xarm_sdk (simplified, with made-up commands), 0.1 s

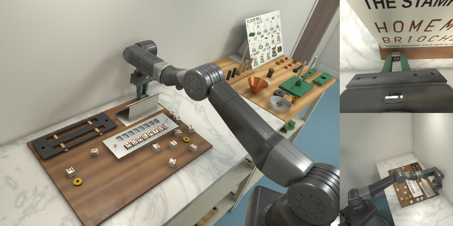R 728 -409 856, 0 1 -100, 39 92 1, 21. Base. Camera 353 530 1588, 18 -76 -63, -93 -34 14
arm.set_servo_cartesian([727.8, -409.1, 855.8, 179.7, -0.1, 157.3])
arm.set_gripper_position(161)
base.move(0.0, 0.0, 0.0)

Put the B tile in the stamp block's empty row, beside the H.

arm.set_servo_cartesian([728.1, -409.6, 858.1, 179.7, -0.1, 157.2])
arm.set_gripper_position(0)
base.move(-0.1, 0.2, 0.0)
